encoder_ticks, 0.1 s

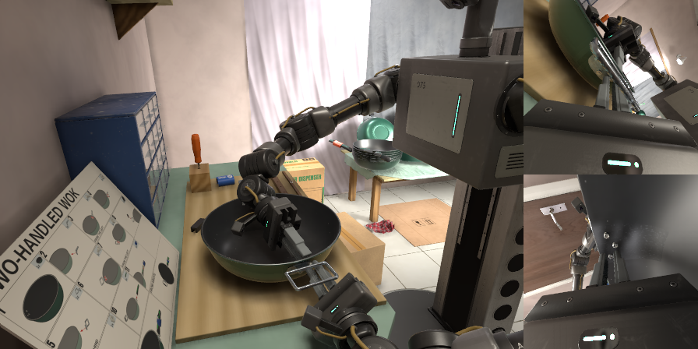R joints 71 -3 -83 52 -38 40 -46, 541 210 86, -29 91 -28, 11 -26 -96, 12. L joints 54 57 -90 83 15 60 -69, 527 243 73, 11 -99 8, -72 -2 69, 7. Torso joints 600. Base. Camera 699 729 475, -15 -92 -36, -98 18 -5
2858,2012,1104,2643,1617,2498,1527,12,2665,2693,1023,2998,2222,2733,1264,7,600,0,0,2048

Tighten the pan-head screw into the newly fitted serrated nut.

2880,2021,1021,2665,1732,2530,1293,12,2665,2693,1023,2997,2222,2732,1264,0,600,0,0,2048
